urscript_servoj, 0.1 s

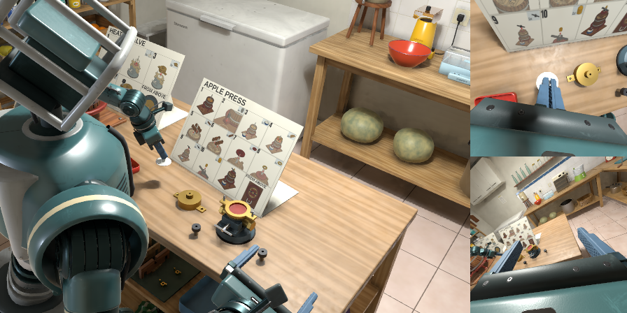R joints -10 29 63 138 -78 82 -7, 328 -343 357, 81 56 -18, 50 -82 -28, 110. L joints 85 101 -107 131 60 -53 -141, 345 407 114, 41 1 -91, 1 -100 -1, 3. Torso joints 404. Base. Camera 3 -795 949, 37 75 -55, 92 -39 8
servoj([-0.1803, 0.5090, 1.0914, 2.4128, -1.3563, 1.4290, -0.1200]) # right
rq_move(0) # right
servoj([1.4884, 1.7712, -1.8749, 2.2854, 1.0404, -0.9303, -2.4538]) # left
rq_move(249) # left
set_torso([0.404])
set_base([0.000, 0.000, 0.0000])

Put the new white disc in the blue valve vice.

servoj([-0.1816, 0.5061, 1.0898, 2.4118, -1.3574, 1.4292, -0.1239]) # right
servoj([1.4829, 1.6609, -1.8560, 2.3674, 0.9966, -0.9891, -2.3402]) # left
rq_move(255) # left
set_base([0.000, 0.000, -0.0001])
